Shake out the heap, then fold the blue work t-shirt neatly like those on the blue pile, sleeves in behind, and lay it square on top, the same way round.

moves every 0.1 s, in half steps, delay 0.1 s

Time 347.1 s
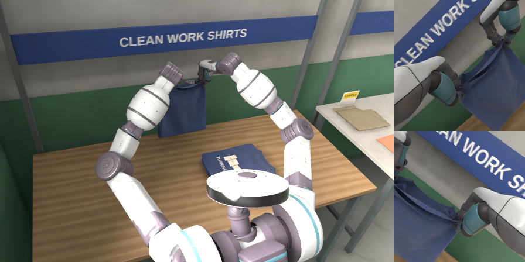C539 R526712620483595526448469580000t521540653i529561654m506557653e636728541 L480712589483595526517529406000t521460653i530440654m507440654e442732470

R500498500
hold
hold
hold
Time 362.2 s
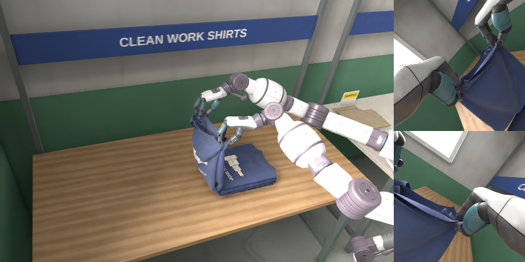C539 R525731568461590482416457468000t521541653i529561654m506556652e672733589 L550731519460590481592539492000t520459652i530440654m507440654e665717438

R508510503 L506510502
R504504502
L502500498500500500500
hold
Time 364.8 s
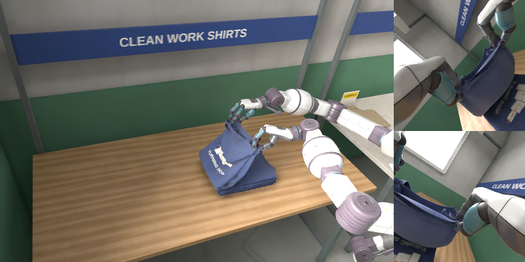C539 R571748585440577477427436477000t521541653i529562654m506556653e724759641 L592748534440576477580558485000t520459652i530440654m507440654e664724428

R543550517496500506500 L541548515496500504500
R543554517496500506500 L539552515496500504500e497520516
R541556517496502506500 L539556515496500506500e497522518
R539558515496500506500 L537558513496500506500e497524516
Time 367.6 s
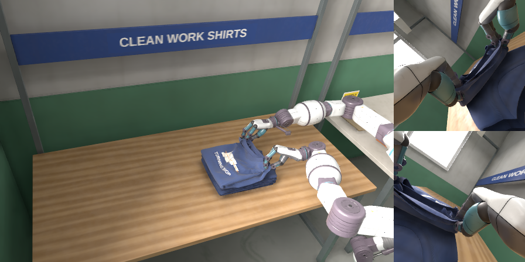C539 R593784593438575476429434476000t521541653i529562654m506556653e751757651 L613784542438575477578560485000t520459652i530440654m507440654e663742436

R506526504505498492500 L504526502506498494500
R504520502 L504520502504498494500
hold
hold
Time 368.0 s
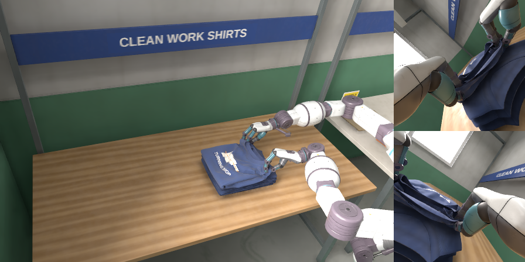C539 R594789593442578478426438474000t521541653i529562654m506556652e751757651 L615789542442579478582556488000t520459652i530440654m507440654e663747436

R500502500
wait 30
R506504504500500498500 L506504502
R512506505 L510506505
L510504505
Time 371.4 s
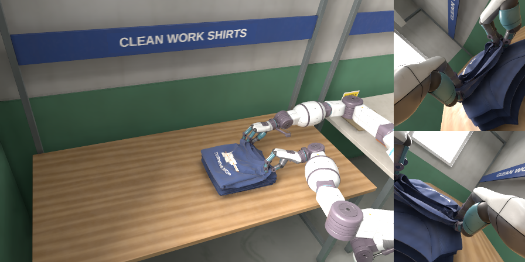C539 R594790594442579478426438474000t521541653i529562655m506556652e751756651 L615790542442579478582556488000t520459652i530440654m507440654e663747437

hold
L500500500
hold
hold
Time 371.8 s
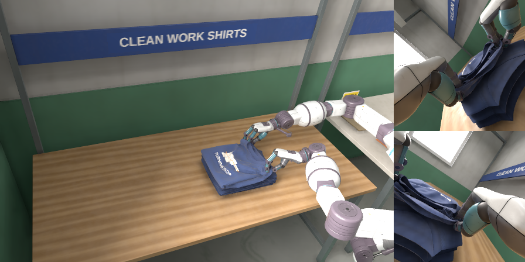C539 R596790594443579478426439474000t521541653i529562654m506556652e753756652 L616790543442579478582556488000t520459652i530440654m507440654e663748437

hold
Rt503529489 Lt504471490
R500502500t502523492i500486494m501501498 Lt503478493i499512495m500504497
Rt501508497i501506500m500513501 Lt502492498i500495499m499491499
Rt500496500i501515500m500522502 Lt501504500i500484501m499480501
Rt500493501i501517501m500520502 Lt501507501i500481500m500482501
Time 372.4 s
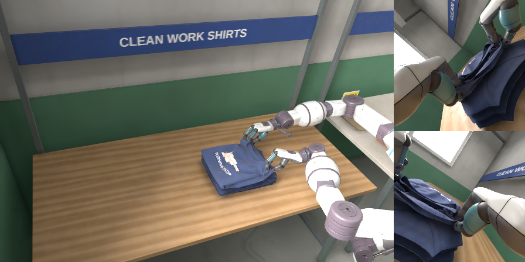C539 R596790594443579478426439474000t521542653i529564655m506560652e753756652 L616790543442579478582556488000t520458652i530438655m506437654e663748437

Rt500490501i501516499m500514501 Lt501509501i499482499m500485500
Rt500495501i501508500m500506501 Lt500505501i500492500m500495500
Rt500496500i500501499m500502500 Lt500501500i500498500m500500499
Rt500497501i500498500 Lm500502500
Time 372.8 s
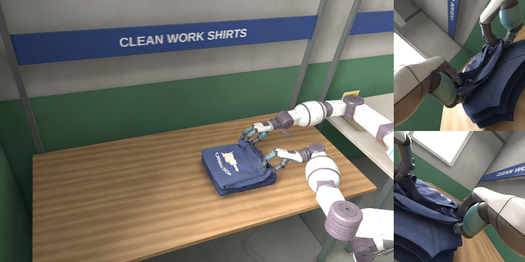C539 R596790594443579478426439474024t521537653i530582654m506581654e753756652 L616790543442579478582556488027t522465653i530418654m506418654e663748437

Rt500497501 Lt500496500i500499500m500501500
Rt500497501 Lt500492499i500501500
Lt501489498i500504499m500502499
Lt501491498i500505499
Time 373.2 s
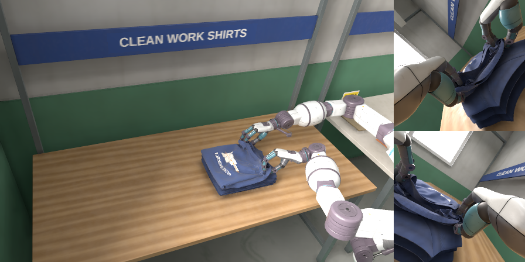C539 R596790594443579478426439474025t521536653i530580654m506581654e753756652 L616790543442579478582556488021t522460653i530418654m506419654e663748437

Lt500496499i500503499
Rt500497500 Lt500501500i500499500
R506500504502500500500 L508500503t499503501m500500501
R517500507502500498500 L517500507500500498500t499504501i500497501m500499501
R529498512502500496500t500497501 L529498512502502496500t500504501
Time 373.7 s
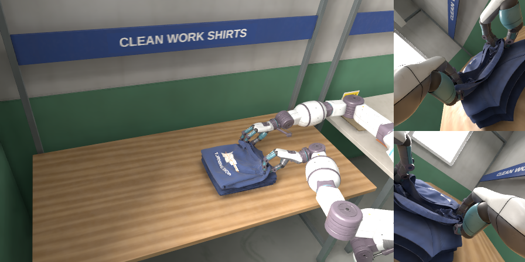C539 R596790594443579478425439473025t521536653i530580654m506581654e753755652 L617790543442579478582556488014t522456652i530421653m506421654e663748437

R539498515502500494500t500501500i500499500 L537496515504500494500
R543496517503500492500t500505499i500496499m500499500 L543496517503500492500t500502501
R543496517503500492500t501510498i500494499m500497500 L546498518501502490500
R541494517505500490500t501508499 L543498517501504490500
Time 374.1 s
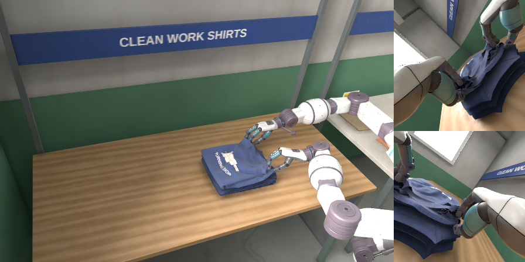C539 R604790597446582479423442473023t522536653i530579654m506581654e759750653 L624790546446581480584553489019t522459653i530419654m506420654e663750440

R539494515505500490500t500496501i500503501m500501500 L539496515501504488500t500505500
R535492513505498488500 L535494513501504488500
R531490512503498488500t499493501i500505501 L531490512503502488500t500504500
R527482510503500488500 L527484512503502486500
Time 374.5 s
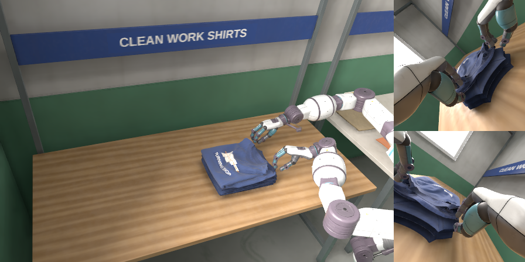C539 R612789600452586482419449471021t522538653i530578654m506580654e765744655 L633789549452586482587547487023t521463653i530419654m506420654e663752442

R525476508505502486500 L523476510503504486500e498474500
R519470507505502486500 L519470507503504486500e498450500
R514468505505502488500 L514468505503502488500e498440496
R508474503503502490500 L510474503503502490500e500450498
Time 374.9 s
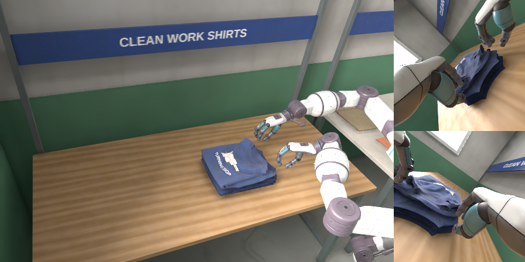C539 R617785602460590485415457470025t521536653i530580655m506581654e768741655 L638785551460590485591538486024t521464653i530419654m506420654e663747442

R504482504 L506482502501502492500e500462496
R502490502502500496500 L502490502e500478498
Le500492500
hold
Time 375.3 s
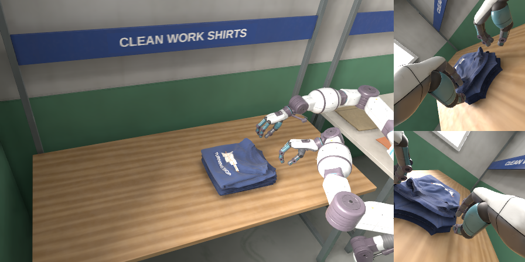C539 R619781603465593487412462470025t521536653i530580655m506581654e768740655 L640781552465593486593533485024t521464653i530419654m506420654e663739442

hold
hold
R486492497497500508500t500498500i500502500m500501500 L482492495499498508500t500502500i500499500m500498500
R473484494493500517500m500502500 L465486491497496516500i500498500m500497500
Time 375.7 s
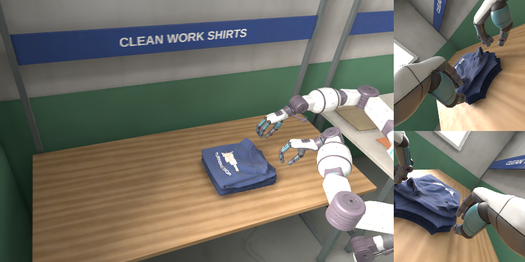C539 R619781603465593487412463470025t521536653i530580655m506581654e768740655 L640781552464592486593533485024t521465653i530419654m506420654e663739442

R467484493492498521500 L457488489496496520500
R467488491492498521500 L459494487496496520500e500482498
R465494489492498521500 L459498487496494520500e500482498
R465498487492500521500 L459500485496494520500
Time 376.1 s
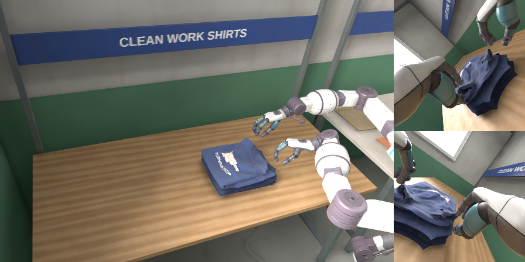C539 R612777601452586482419449471028t521534653i530582655m506583654e767742655 L631778549452586482588546487028t521466653i530417654m506417654e663736441

R463504487492500521500 L461504487494496521500e500510498
R465510487493500519500 L463512485494498521500e497532492
R467514487495500516500 L467516487495498518500e497538492
R473514488495500514500 L473516490497498514500e500532494
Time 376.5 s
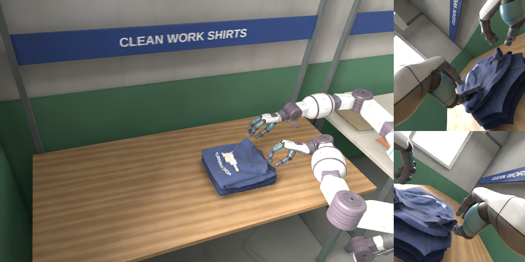C539 R604778598441578477427437474028t521534653i530582655m506583654e762746654 L622779546441578478581557487029t521466653i530417654m506417654e663737441

R484506495 L486508495e500518498
L496504498498500504500
hold
hold
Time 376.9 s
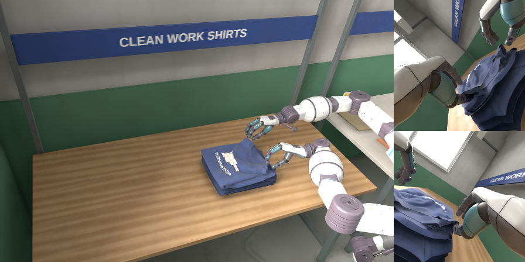C539 R601779597438574476430433475028t521534653i530582655m506583654e760750654 L619781545438574476578561487029t521466653i530417654m506417654e663742440

hold
hold
R492508495 L492508497e500526494
R481516491 L483518493e501548488
R475522488 L477526492500500498500e501544488
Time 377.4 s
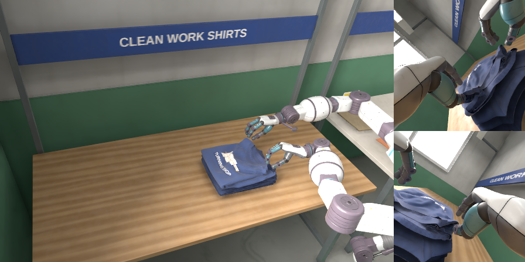C539 R601779597438574476430433475028t521534653i530582655m506583654e759750653 L619781545437574476578561487029t521466653i530417654m506417654e663743440

R475520488 L477522492
R481516491 L483518493
R485510493 L490512495
L494508496
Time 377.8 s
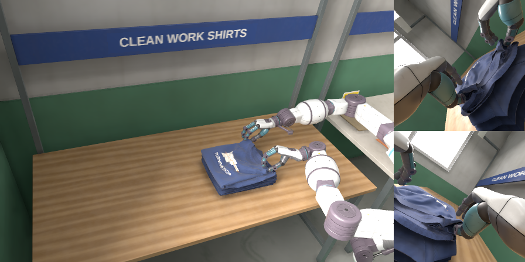C539 R596783594438574476430433475028t521534653i530582655m506583654e754754652 L614786543438575476578561487029t521466653i530417654m506417654e663749438

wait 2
R500500500
Rt500502500i500498500m500499500 Lt500498500i500501500m500501500
Rt500505500i500494500m500496500 Lt500495500i500504500m500505500
hold
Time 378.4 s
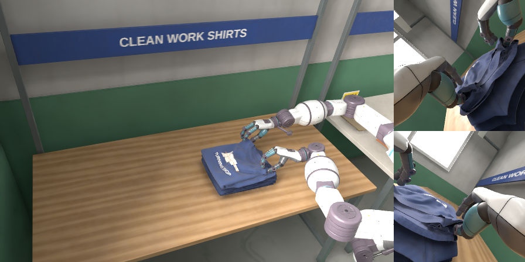C539 R595784594438574476430433475028t521534653i530582655m506583654e753756652 L614787543438575476578561487028t521466653i530418654m506417654e663750437

Rt500504500i500494500m500496500 Lt500496500i500504500m500505500
Rt500504500i500494500m500496500 Lt500496500i500504500m500505500
Ri500494500m500496500 Lt500496500i500504500m500505500
Rt500504500i500494499m500496500 Lt500496500i500504500m500505500
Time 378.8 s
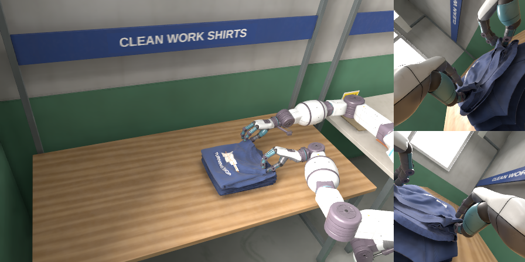C539 R595784594438574476430433475016t522539653i530575655m506578654e753756652 L614787543438575476578561487017t521461653i530422654m506423654e663750437

Rt500504500i500494499m500496500 Lt500496500i500504500m500505500
Rt500504500i500494500m500496500 Lt500496500i500504500m500505500
Rt500504500m500496500 Lt500496500i500504500m500505500
Rt500504500i500495500m500495500 Lt500496500i500505500m500505500
